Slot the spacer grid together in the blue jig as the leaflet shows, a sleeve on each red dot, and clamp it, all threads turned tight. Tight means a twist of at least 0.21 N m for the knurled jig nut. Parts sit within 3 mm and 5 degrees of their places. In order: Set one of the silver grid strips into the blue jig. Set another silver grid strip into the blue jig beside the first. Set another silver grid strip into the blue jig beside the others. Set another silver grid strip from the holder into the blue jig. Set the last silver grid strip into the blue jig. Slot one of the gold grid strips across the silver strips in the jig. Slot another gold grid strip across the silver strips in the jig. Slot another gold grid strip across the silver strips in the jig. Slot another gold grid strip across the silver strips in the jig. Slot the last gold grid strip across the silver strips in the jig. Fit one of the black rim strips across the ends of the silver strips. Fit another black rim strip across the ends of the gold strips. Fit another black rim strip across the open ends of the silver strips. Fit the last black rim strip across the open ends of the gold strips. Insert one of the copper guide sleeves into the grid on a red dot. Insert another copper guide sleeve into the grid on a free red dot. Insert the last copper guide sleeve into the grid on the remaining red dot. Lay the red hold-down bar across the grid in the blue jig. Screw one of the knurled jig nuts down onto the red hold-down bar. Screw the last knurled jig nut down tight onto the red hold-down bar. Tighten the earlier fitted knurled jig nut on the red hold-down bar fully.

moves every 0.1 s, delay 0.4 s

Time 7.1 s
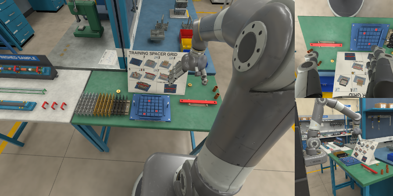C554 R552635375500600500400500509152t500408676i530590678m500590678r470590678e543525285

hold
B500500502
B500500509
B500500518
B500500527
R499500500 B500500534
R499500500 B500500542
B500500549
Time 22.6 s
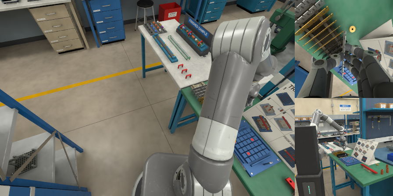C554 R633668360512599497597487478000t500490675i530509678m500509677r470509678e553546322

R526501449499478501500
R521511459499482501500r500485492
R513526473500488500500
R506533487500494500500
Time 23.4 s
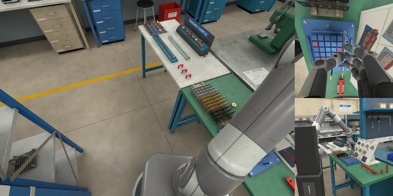C554 R653676320510599504592489537000t500490675i530509678m500509677r470508678e577538300

R500500500
hold
hold
hold
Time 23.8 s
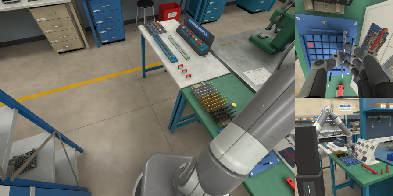C554 R654683320510599504592490538000t500490675i530509678m500509677r470508678e582541302

R500500499
R501500497499500498500
R502500495t500523488i500485493r500485493
R501500495499500498500
R501502496500501498500
R500504498
R500504499
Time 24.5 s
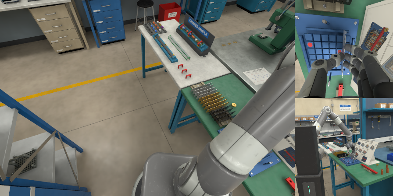C554 R654683319511599504592488538000t500490675i530509678m500509677r470508678e582541302

R500505500
R500505501
R500505500
R500505500
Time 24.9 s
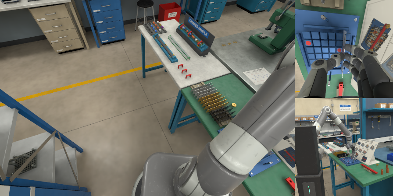C554 R655684318513599503592487537000t500490675i530509678m500509677r470508678e582541302

R500505500
R500503500
hold
hold
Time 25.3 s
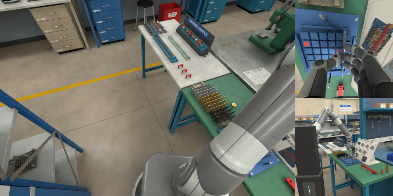C554 R655686318513599503592487537000t500490675i530509678m500509677r470508678e583542302

Rt500512495i500492497m500493498r500492497
Rt500499500i500499500m500499500r500499500
Rt500499500i500501500m500501500r500501500
Rt500498500i500502500m500502500r500502500
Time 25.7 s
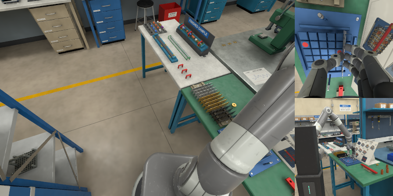C554 R655688318513599503592487537000t500490675i530509678m500509677r470509678e584543303

Ri500502499m500502499
hold
Rt500500499
hold
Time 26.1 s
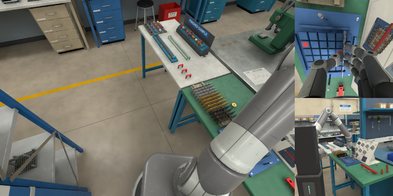C554 R655688318513599503592486537000t500488675i530510679m500510678r470510678e584543303

R500494500
R500482500
R497471505500502500500r500501499
R492467516500507500500t500499501
R486474530500513500500t500498501m500501501r500502500
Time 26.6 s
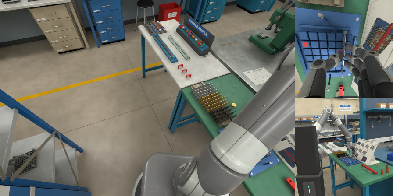C554 R655688318513599503592487537001t500488675i530512678m500512677r470511678e584543303

R479488543500519500500
R475498551499524500500t500498501i500501501
R473500556499526500500
R473501557500526500500
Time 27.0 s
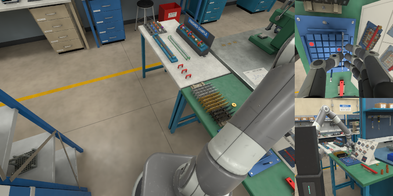C554 R653677321514599503594486532001t500488674i530512678m500512677r470511678e576538302

R473501556501526499500e468523536
R473500556501526499500
R473500556500526499500
R474501555500526500500
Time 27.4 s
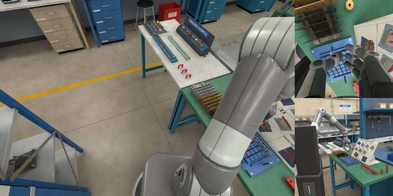C554 R643673342514599498599486499004t500486675i530513678m500513678r470513678e563542314

R474501555501526500500
R474500556501526499500
R473500556501525499500
R473501556500525500500
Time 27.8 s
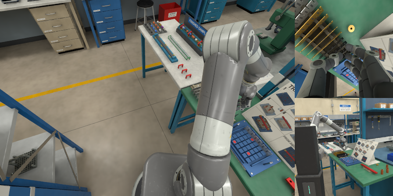C554 R631673367513599493590485460004t500485676i530513679m500513678r470513678e549553330

R475501555500526500500
R477506549501523500500
R482514539501519500500
R489520526501513500500
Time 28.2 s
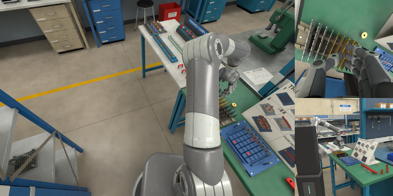C554 R619673392510599488567484428004t500485676i530513679m500513678r470513678e542568341

R496522512
R500517503501501500500
hold
R502501499501500500500
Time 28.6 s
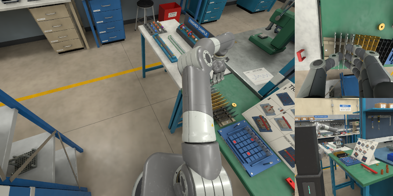C554 R608676413506599485538483409004t500485676i530513679m500513678r470513678e544586349

hold
R500500500
hold
hold
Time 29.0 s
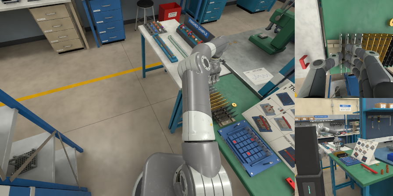C554 R606683417505599484533484407004t500485676i530513679m500513678r470513678e545592351

hold
hold
R494502503500499501500
R489505505499498501500
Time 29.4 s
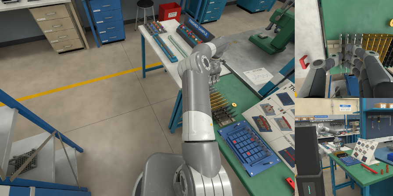C554 R606683417505599485533484407004t500485676i530513679m500513678r470513678e545591351

R491507504
R497507501
R500507500500500501500
R500508500
R500508501
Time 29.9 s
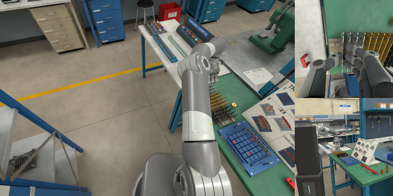C554 R604684418505599485535484408004t500485676i530513679m500513678r470513678e544592351

R499506501
R499505501
R500504501
R500502500
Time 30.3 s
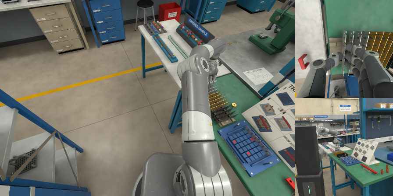C554 R603688418504599484535484408004t500485676i530513679m500513678r470513678e545594352

hold
Ri500501500
hold
Rt500504500i500496500m500496500r500496500
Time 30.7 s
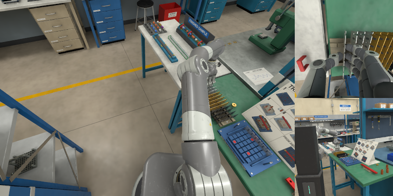C554 R603690419504599484535484408004t500485676i530513678m500513678r470513678e545596352

Rt500505500i500495500m500495500r500495500
Ri500495500m500495500r500495500
Rt500502499i500499499m500498499r500499499
Rt500511494i500494497m500494497r500494497
Rt500521488i500489494m500489494r500489494
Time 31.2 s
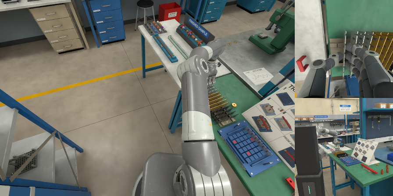C554 R603690419504599484535484408003t500486676i530512678m500512678r470513678e545596352

Rt500525485i500485493m500486493r500486493
hold
Rt500524487m500486494r500486494
hold
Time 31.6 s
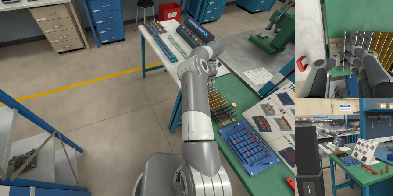C554 R603690419504599484535484408000t500489675i530509678m500510678r470510678e545596352

hold
R500495500
R500491500
R500486500
R501481499
R501474499
R501469497500499500500
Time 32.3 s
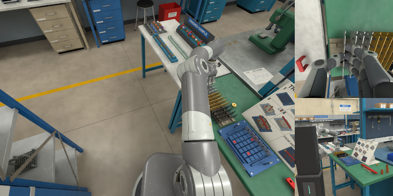C554 R603690418504599484535484408000t500490674i530509677m500509678r470509677e545595352

R505467488500495500500
R511469476500490500500
R517480463500484500500
R520493453500480500500e488464483
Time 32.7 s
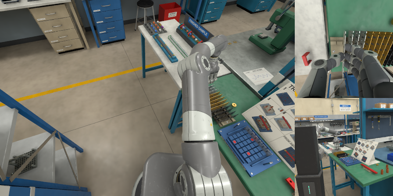C554 R603681418504599484535484408000t500490674i530509677m500509678r470509677e544591351

R522499448500478500500e492464481
R523500446500476500500e499463478
R524499445500476500500e506465477
R523499446500477501500e510467475
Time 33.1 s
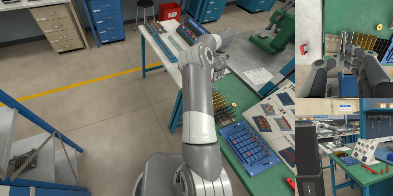C554 R608669409507599486549485414000t500490674i530509677m500509678r470509677e541576345

R523500446500477501500
R524500445500476500500
R524499445500476500500
R524499446500477501500
